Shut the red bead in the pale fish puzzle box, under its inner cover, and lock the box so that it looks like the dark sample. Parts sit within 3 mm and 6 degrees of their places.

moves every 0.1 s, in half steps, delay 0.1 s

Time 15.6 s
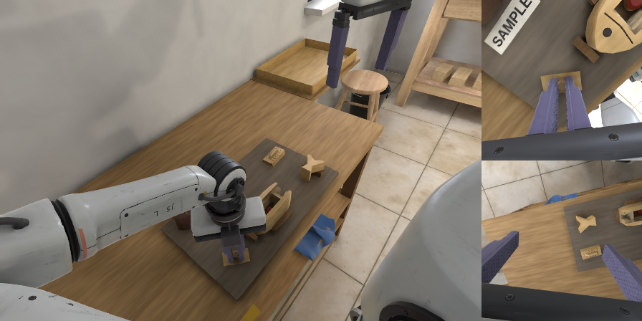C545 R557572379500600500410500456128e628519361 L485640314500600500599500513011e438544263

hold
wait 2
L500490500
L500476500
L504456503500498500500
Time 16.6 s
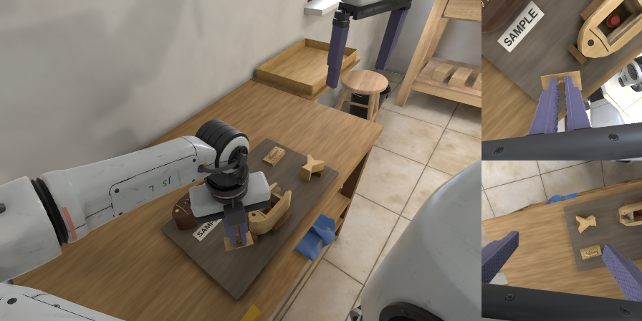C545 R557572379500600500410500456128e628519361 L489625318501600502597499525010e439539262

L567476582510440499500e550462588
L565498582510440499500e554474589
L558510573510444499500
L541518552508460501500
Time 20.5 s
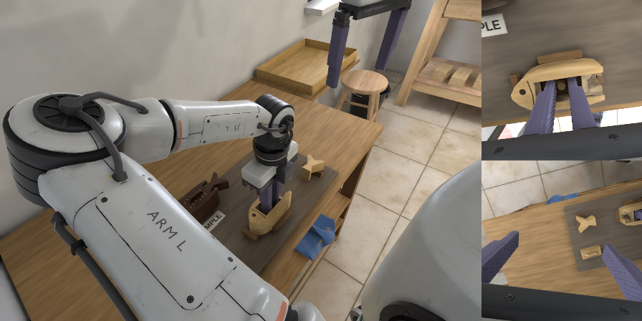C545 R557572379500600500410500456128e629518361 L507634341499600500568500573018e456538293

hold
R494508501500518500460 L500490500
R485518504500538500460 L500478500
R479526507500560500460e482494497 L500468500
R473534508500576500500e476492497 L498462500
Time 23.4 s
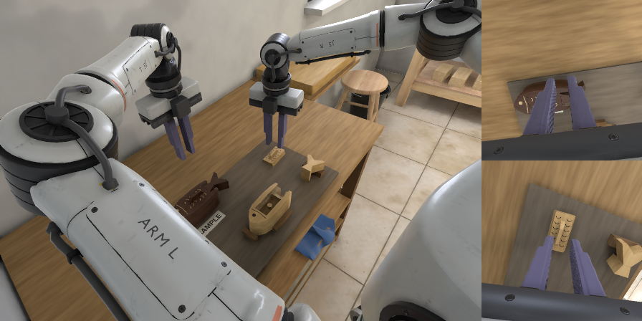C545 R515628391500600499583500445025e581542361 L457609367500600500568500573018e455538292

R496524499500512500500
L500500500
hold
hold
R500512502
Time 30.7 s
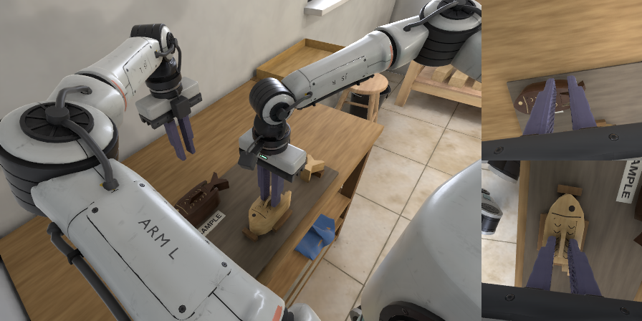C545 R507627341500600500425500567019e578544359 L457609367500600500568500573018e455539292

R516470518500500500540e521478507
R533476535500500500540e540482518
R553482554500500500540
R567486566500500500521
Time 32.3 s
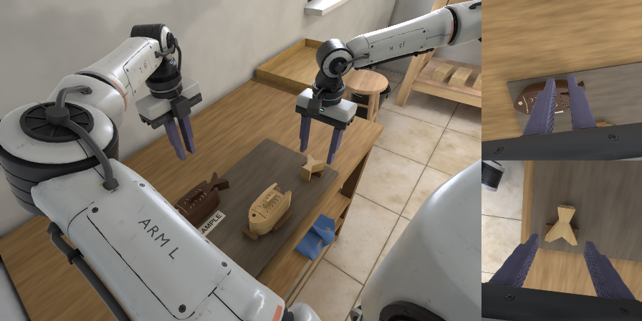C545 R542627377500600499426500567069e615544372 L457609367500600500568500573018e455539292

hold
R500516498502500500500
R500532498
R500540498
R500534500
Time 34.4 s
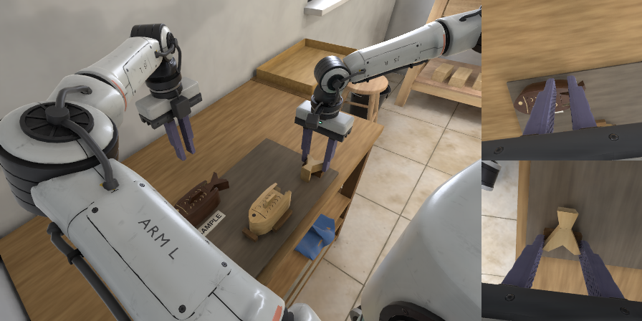C545 R542635377500600500426500567053e614548372 L457609367500600500568500573018e455539292

R500466498
R493452493
R484446484502500500500
R464442469506500501500
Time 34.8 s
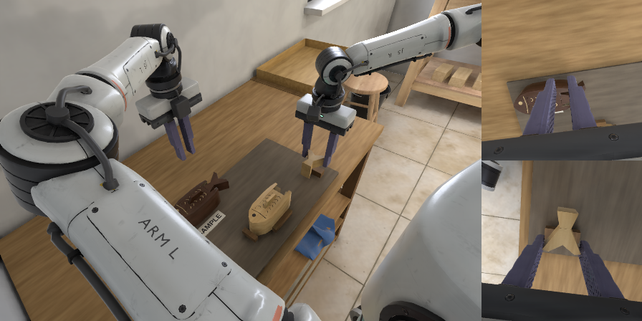C545 R542629376500600500426499567053e615545372 L457609367500600500568500573018e455539292

R446448452508500501500
R438470443510500503500
R437492445510500503500e440480481
R452502457506500503500e450484483
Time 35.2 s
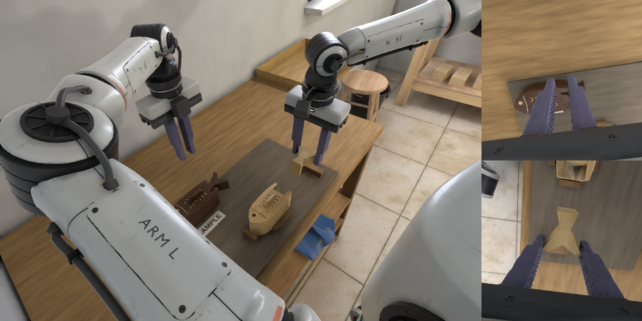C545 R531619367499600506426495567053e606539369 L457609367500600500568500573018e455539292

R468504471504500503500e467494489
R484502486
hold
hold
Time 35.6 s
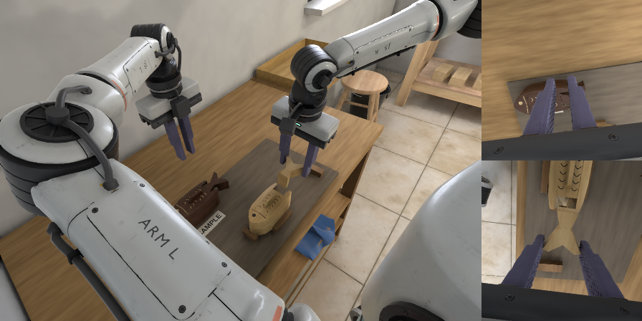C545 R524620360497599510426491567053e598537366 L457609367500600500568500573018e455539292

hold
R495506495500498500500
R491512491
R491516491
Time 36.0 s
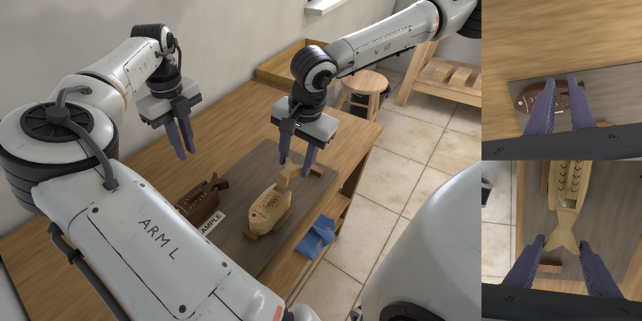C545 R523620359497599510426491567053e597537366 L457609367500600500568500573018e455539292

R495516493
R499514496
R500510498
R501506496
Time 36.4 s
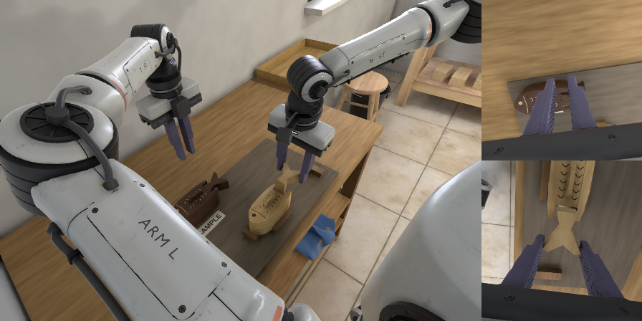C545 R522623358497599510426491566053e595539366 L457609367500600500568500573018e455539292

hold
R498504498494500499500
R500510500488500498500
R499516504486500496500
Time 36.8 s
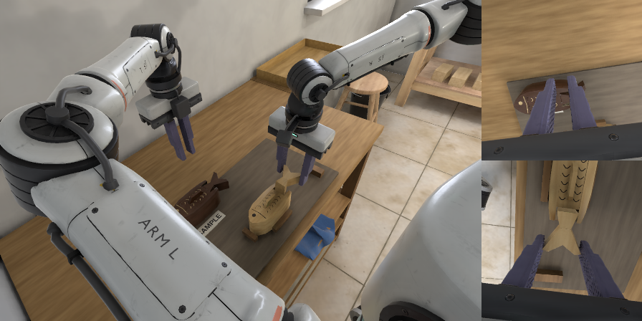C545 R522624357497600508426492566053e595539366 L457609367500600500568500573018e455539292

R499518504488500496500
R500524502
R500530502
R500530502
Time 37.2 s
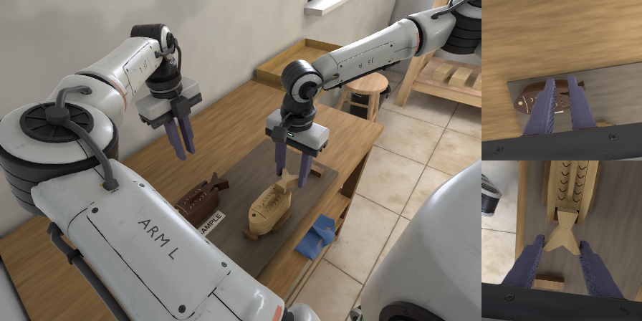C545 R522629358499600500426499567053e595544367 L457609367500600500568500573018e455539292

R500526502500500500500
R500516500
hold
hold
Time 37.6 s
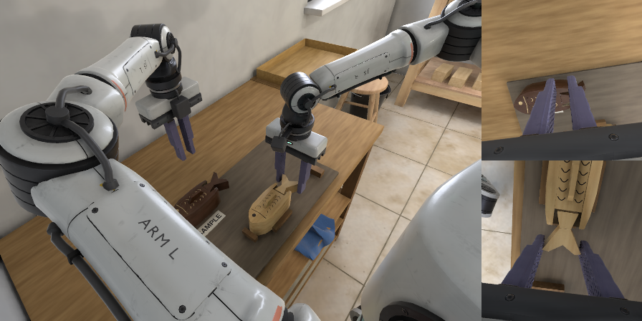C545 R522634358499600500426500567053e594547368 L457609367500600500568500573018e455539292

R500502500500500500517
hold
hold
hold
hold
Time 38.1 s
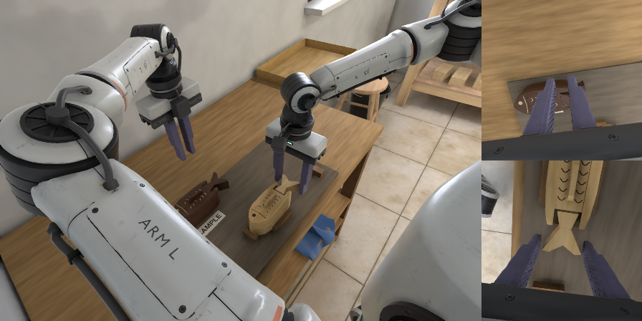C545 R522634358499600500426500567070e594547368 L457609367500600500568500573018e455539292

hold
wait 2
R500488500
R500476500
R500466500
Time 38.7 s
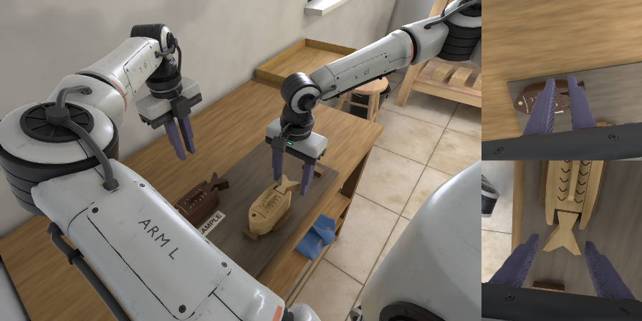C545 R522633358499600500426499567070e594547368 L457609367500600500568500573018e455539292

R500460500500500500540
R500446498500500500540
R501432492500500500540
R505424480500500498540
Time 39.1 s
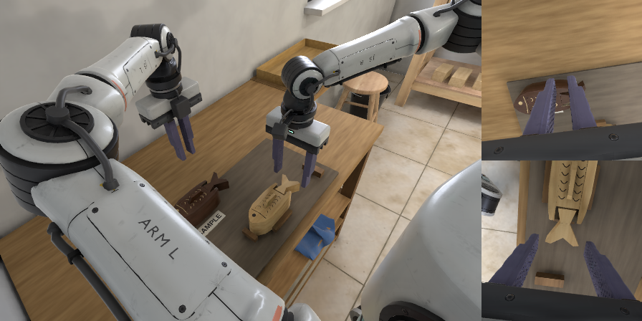C545 R522624358499600500426499567070e595542367 L457609367500600500568500573018e455539292

R506426471500500498540e504454486
R508432461500500500540
R510442457
R509458465498500498500
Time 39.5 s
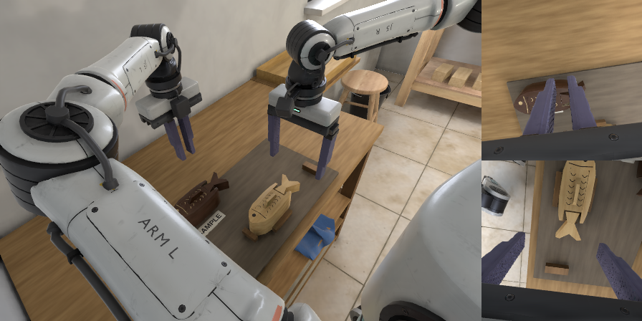C545 R523608352499600501426499567110e597533365 L457609367500600500568500573018e455539292

R505472477
R502488488
hold
hold
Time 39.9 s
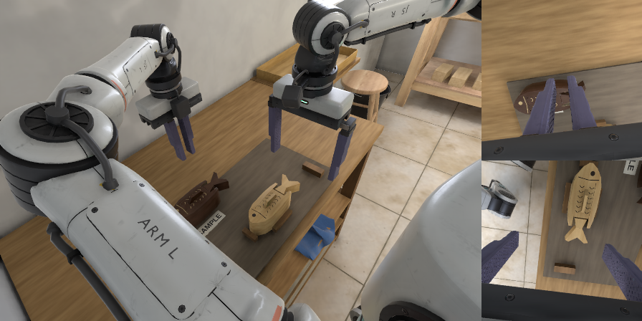C545 R524601346500600500426500567128e597529363 L457609367500600500568500573018e455539292

R500500500
hold
hold
hold
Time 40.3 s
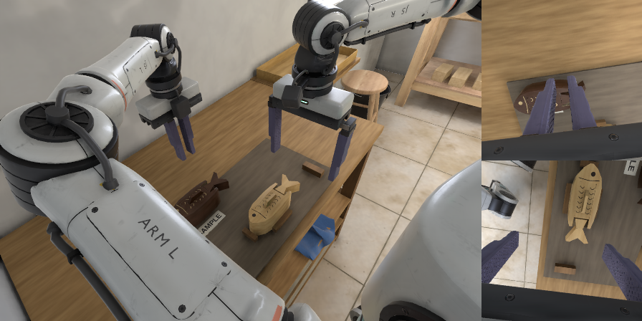C545 R524601346500600500426500567128e597529363 L457609367500600500568500573018e455539292

hold
hold
hold
hold
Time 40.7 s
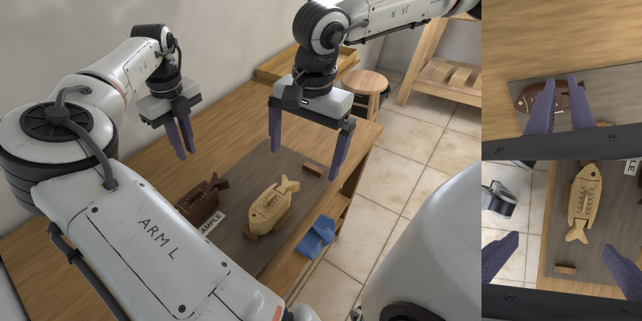C545 R524601346500600500426500567128e597529363 L457609367500600500568500573018e455539292

done
